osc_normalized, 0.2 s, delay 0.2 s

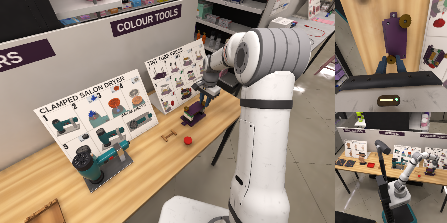R 612 134 100, 1 0 -100, 56 83 0, 25. Base. Camera 1 170 669, 65 17 -74, 25 -97 0

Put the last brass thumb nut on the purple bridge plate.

[0.004, -0.006, 0.012, 0.000, 0.000, 0.000, 0.74, 0.000, 0.000, 0.000]
